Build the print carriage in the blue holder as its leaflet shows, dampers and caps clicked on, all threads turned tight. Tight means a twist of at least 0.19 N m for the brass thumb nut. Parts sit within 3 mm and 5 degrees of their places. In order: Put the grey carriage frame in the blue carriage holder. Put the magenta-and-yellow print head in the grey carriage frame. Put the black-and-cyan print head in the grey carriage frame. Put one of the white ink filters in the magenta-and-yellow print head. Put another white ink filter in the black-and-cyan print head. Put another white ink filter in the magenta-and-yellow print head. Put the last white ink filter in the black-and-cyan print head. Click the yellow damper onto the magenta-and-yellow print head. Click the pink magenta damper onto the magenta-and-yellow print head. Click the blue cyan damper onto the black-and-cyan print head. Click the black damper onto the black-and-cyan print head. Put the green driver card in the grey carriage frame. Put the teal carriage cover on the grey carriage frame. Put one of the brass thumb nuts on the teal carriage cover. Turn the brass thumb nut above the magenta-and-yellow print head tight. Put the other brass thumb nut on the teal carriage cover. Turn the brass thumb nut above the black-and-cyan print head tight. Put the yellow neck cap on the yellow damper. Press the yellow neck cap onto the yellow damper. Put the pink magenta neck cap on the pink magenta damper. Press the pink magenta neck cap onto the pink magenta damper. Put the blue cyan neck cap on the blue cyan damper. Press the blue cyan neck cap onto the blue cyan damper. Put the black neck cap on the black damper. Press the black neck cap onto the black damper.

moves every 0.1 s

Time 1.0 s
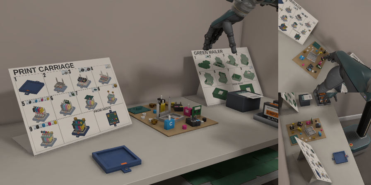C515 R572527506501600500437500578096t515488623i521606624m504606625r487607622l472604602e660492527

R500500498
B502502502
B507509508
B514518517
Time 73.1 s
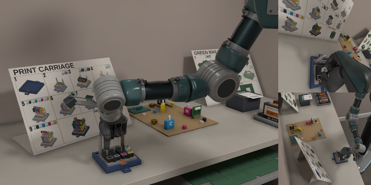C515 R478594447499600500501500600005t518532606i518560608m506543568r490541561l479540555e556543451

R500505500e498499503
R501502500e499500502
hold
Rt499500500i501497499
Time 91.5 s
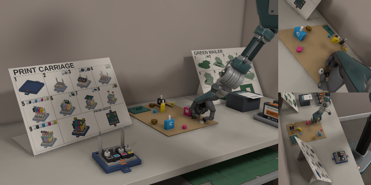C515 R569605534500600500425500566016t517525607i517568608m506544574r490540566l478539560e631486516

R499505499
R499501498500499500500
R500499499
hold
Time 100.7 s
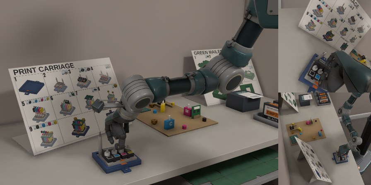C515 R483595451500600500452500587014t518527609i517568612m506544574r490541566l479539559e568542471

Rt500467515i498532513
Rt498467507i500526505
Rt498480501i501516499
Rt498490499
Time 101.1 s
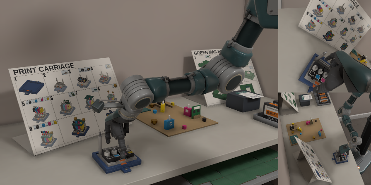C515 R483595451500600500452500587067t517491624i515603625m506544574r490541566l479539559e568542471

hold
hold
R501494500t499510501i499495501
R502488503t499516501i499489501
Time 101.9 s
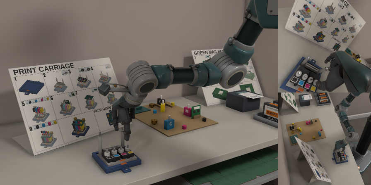C515 R489587464500600500457500590038t515511624i515585625m506544574r490541566l479539559e572540479

R520492550500509500500t500513500i500487500e523491526
R520495550500509500500t500510500i500488500e523490525
R520497550500509500500t500508500i500488500e523489523
R520498551501510500500t500508500i500489500e522489522
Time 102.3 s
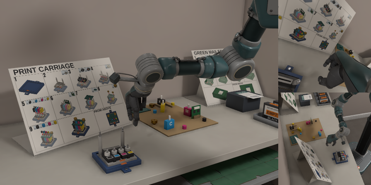C515 R497585486500600499469500595018t515523624i515570625m506544574r490541566l479539559e583536490

R519498551501510500500t500504500i500495500e521488521
R520499551500509500500t500503500i500496500e521487519
R520499551500509500500t500500499e520486518
R520499551501510500500t500504499i501495499m500500498r500500499l500500499e518486517
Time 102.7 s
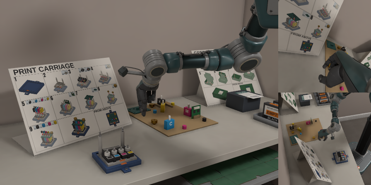C515 R506585508500600500483500599012t515527624i515565625m506544574r490541566l479539559e592531498

R520498551501510500500t500502500i500499500m499500500r500500501l500500501
R520498551500509500500i500498499m499500500r500499500l501500500
R520498551500509500500t500502500i500497500m500500499r500500498l500500499
R521499551501510500500t499500500i499500500m500500501r499500500l501500500
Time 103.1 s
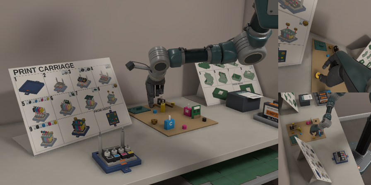C515 R515585530500600500497500600008t515530624i516561625m506544573r490540565l479539559e598525503

R520499551501510500500t500503499i500498499m500500499r500500499l500500499e508486512
R520499550500509500500t500500501i500503500m500500501r500500501l500500501
R520499551500509500500m500500501
R520501550501509500500t500499500r500500501
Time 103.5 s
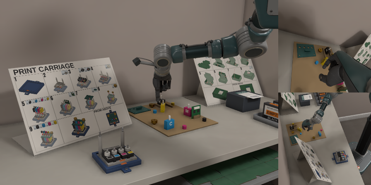C515 R524585552500600500511500599009t515530625i516563625m506544574r490540566l479539559e601520508

R518502546501508500500
R517504541501507500500
R514507532501505500500
R510509523
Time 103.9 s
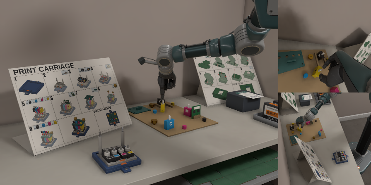C515 R531588569500600500520500598009t515530624i516564625m506544574r490540566l479539560e600518509

R505509511
R502507503
R501504498
R501501498
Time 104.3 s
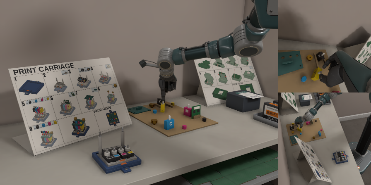C515 R531591571500600500520500598009t515530624i516564625m506544574r490540566l479539560e599519509

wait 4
R500499498
R500498498
hold
hold
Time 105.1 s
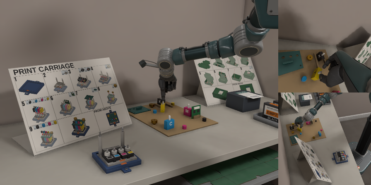C515 R531591571500600500520499598009t515530624i516564625m506544574r490540566l479539560e599519509

hold
R500503498e497498501
R500507498
R500508498
R500507498
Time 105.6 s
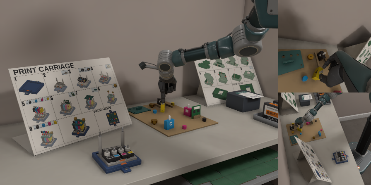C515 R531594571500600500520500598009t515530624i516564625m506544574r490540566l479539560e597519509

R501505499
R501503499
hold
hold
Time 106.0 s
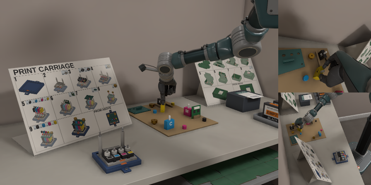C515 R531595571500600500520499598009t515530624i516564625m506544574r490540566l479539560e597520508

hold
Rt500504501i500497501
hold
Rt500504500i500496500
Rt500506500i500493500
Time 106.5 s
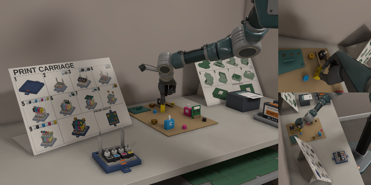C515 R531595571500600500520499598003t515534625i516560626m506543574r490540566l479539560e597520508

Rt500506500
Rt500505500i501494500
Rt500502499i501495499
Rt500506498i501493498m500500499r500500499l500500499
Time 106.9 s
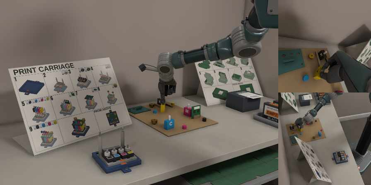C515 R531595571500600501520499598000t515536625i516556626m506543574r490540566l479539560e597520508

Rt501510496i502489496m500500497r500500497l501500497
Rt501513495i502488495
Rm500500497r500500497l501501497
Rm500500497r500500497l501500497
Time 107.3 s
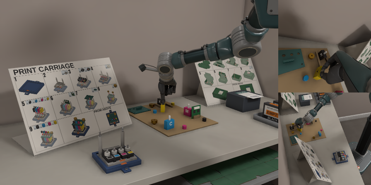C515 R531595571500600500520499598000t515538624i516555626m506544571r490540562l479540556e597520508

Rm500500497l500500498
Rm500500497r500500497l500500498
hold
Rt502511497m500500498r500498499l500500498
Rr500498499
